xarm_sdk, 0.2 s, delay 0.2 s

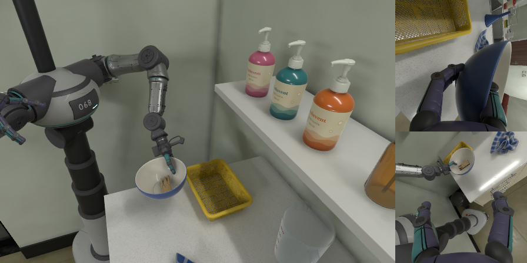R 203 -227 348, 58 46 -68, 27 -89 -37, 83, tips 0 -50 96, 8 49 97, -8 49 97. L 445 -19 110, 65 -47 -59, 18 -66 73, 0, tips 0 6 94, 8 0 95, -8 -5 97. Camera 725 -501 658, -32 75 -58, 91 41 3
right.set_servo_cartesian([203.1, -227.5, 348.3, -151.5, -39.5, -2.2])
right.set_gripper_position(850)
right.move_thumb(0.0, -49.8, 96.1)
right.move_index(7.6, 49.0, 96.9)
right.move_middle(-7.6, 49.0, 96.9)
left.set_servo_cartesian([445.4, -19.1, 110.3, 129.0, -20.1, 38.6])
left.set_gripper_position(0)
left.move_thumb(0.0, 6.3, 93.6)
left.move_index(7.6, 0.3, 94.8)
left.move_middle(-7.6, -4.6, 96.7)

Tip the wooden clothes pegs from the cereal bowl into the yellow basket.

right.set_servo_cartesian([202.9, -227.4, 348.3, -151.5, -39.5, -2.2])
left.set_servo_cartesian([509.7, 51.4, 135.1, 132.7, -35.0, 35.5])
left.move_thumb(0.0, -11.7, 81.4)
left.move_index(7.6, 14.2, 85.5)
left.move_middle(-7.6, 20.0, 78.0)
